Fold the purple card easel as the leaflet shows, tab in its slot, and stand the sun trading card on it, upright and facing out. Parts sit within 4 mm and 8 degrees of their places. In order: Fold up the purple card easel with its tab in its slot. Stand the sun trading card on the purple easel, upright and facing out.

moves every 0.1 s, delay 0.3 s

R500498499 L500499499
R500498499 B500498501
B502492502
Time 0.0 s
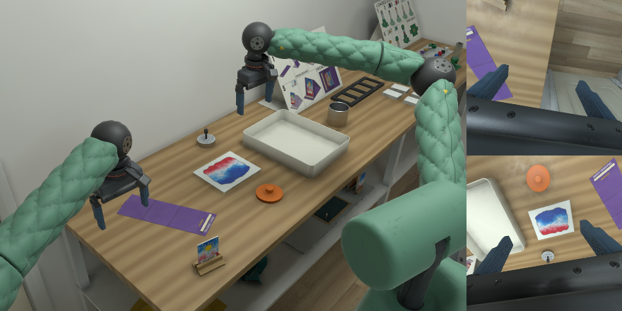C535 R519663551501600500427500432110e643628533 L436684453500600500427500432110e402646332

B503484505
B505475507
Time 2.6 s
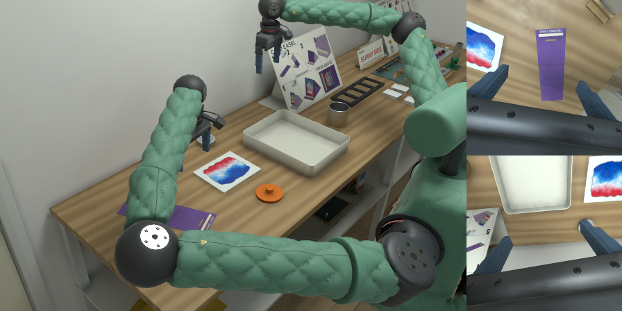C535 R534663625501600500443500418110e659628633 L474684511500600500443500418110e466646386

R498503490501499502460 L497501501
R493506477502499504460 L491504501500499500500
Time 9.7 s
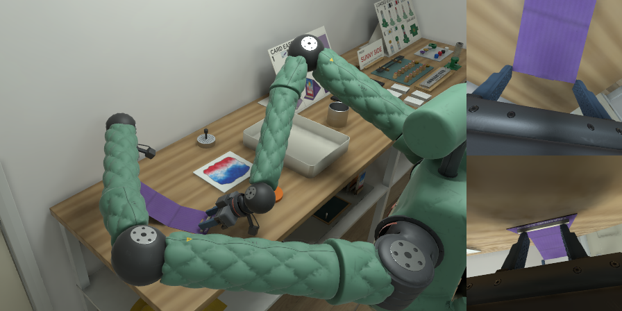C535 R481735503426562525468500405050e564632586 L419718523488599504469500405099e460661400

L513483496506501516500
L516483496504501512500
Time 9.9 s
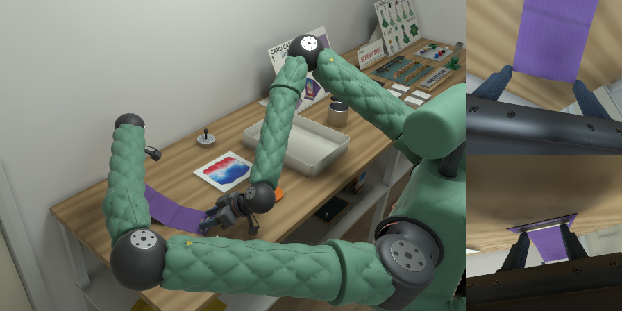C535 R481735503426562525468500405050e564632586 L420717523479598507469500405099e461660397

L525480493502501507500
L536475489501501503500
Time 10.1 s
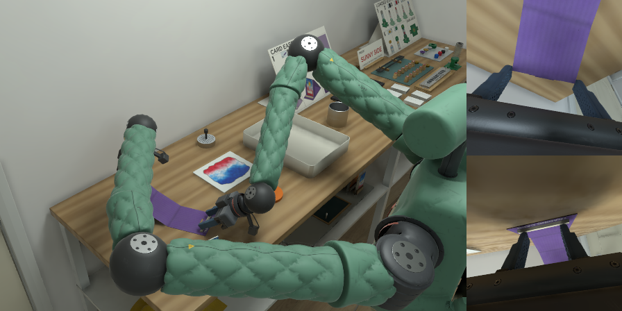C535 R481735503426562525468500405050e564632586 L422712522463592512469500405099e462657391

L545473485499500498500e505490488
L550478484498500492500e505489490
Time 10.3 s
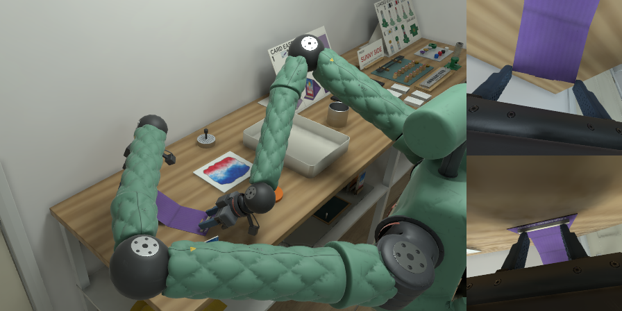C535 R481735503426562525468500405050e564632586 L427709521457589514469500405099e463656388

L554486483496501488500
L555495483495501486500
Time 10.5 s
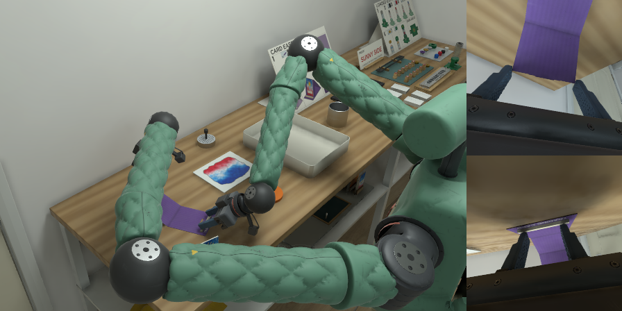C535 R481735503426562525468500405050e564632586 L435703518457589514469500405099e464653384

L556506482495500485500e500504495
L553515483494500484500e499506497
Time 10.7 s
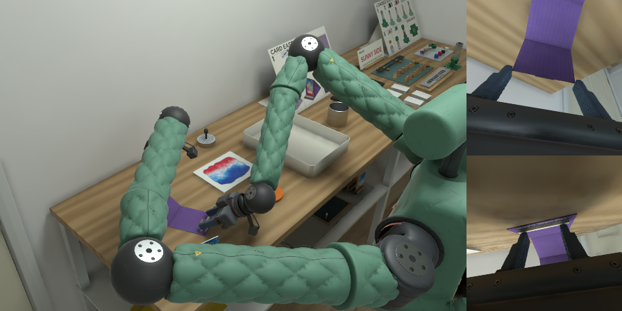C535 R481735503426562525468500405050e564632586 L444700515462592513469500405099e465651383

L549525484494500482500e497513499
L545534486494500481500e495519501
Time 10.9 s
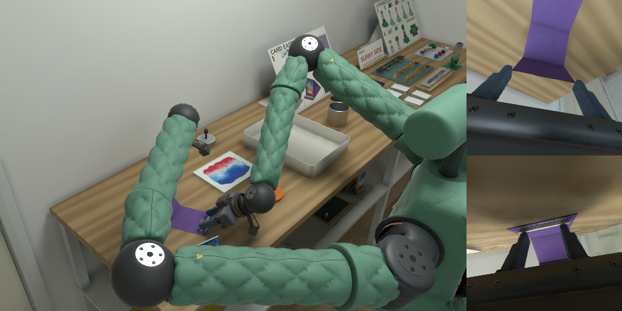C535 R481735503426562525468500405050e564632586 L458701510474596509468500405099e466651380

L534539489494500481500
L524541493494500482500
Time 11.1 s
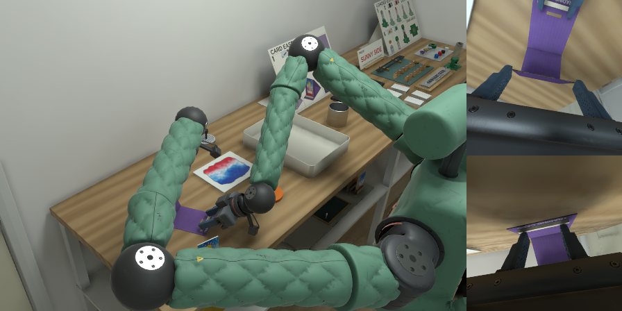C535 R481735503426562525468500405050e564632586 L468705507485599505468500405099e466652379

L513540497494500483500
L505536499495500486500
